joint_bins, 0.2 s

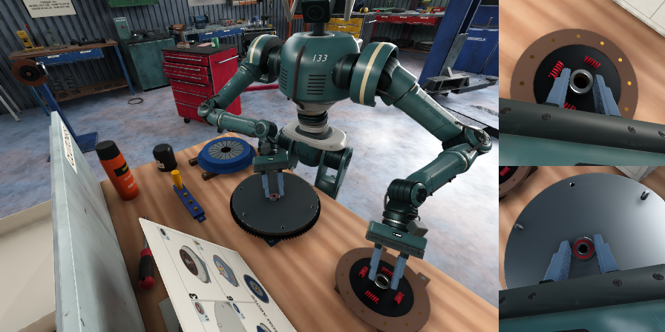R joints 57 17 -85 111 -153 63 49, 417 109 83, 47 53 -71, 74 -67 -1, 34. L joints -16 60 3 113 -151 51 41, 461 455 51, 70 16 -70, 21 -98 -1, 34. Torso joints 481. Base. Camera 843 418 593, -57 -55 -60, -66 75 -5

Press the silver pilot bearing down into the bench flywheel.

128 128 128 128 128 128 128 0 128 128 128 128 128 128 128 0 128 128 128 128
